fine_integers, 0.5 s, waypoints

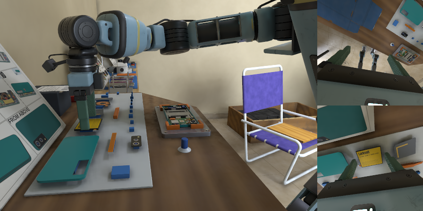R 651 -302 29, 0 0 -100, -25 -97 0, 81. L 500 73 284, 0 0 -100, 0 -100 0, 110. Base. Camera 669 261 226, -33 -90 -30, -94 35 -1
65080,-30186,2930,31117,-4013,-63,8150,49992,7262,28414,31414,6,7,11000,0,0,0

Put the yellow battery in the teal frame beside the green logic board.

65152,-30235,2450,31106,-4008,-62,8150,49993,7263,28414,31414,6,9,11000,-5,-8,0
